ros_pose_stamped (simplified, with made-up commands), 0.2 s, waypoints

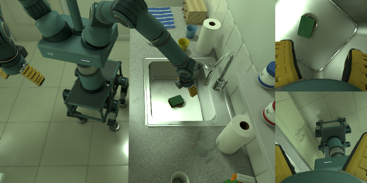R 546 82 1211, 0 0 -100, 0 -100 0, 87. L 218 658 922, -21 19 -96, 71 70 -2, 70. Camera 876 562 1769, -55 -14 -82, -24 97 0
right_pose: {position: {x: 0.5460, y: 0.0824, z: 1.2113}, orientation: {x: 1.000, y: 0.000, z: 0.000, w: 0.000}}
right_gripper: {position: 0.0870}
left_pose: {position: {x: 0.2183, y: 0.6577, z: 0.9224}, orientation: {x: -0.385, y: -0.912, z: -0.045, w: 0.136}}
left_gripper: {position: 0.0701}

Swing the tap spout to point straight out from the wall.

right_pose: {position: {x: 0.5460, y: 0.0823, z: 1.2115}, orientation: {x: 1.000, y: 0.000, z: 0.000, w: 0.000}}
left_pose: {position: {x: 0.2623, y: 0.6758, z: 1.0118}, orientation: {x: -0.367, y: -0.913, z: -0.053, w: 0.172}}
left_gripper: {position: 0.0692}
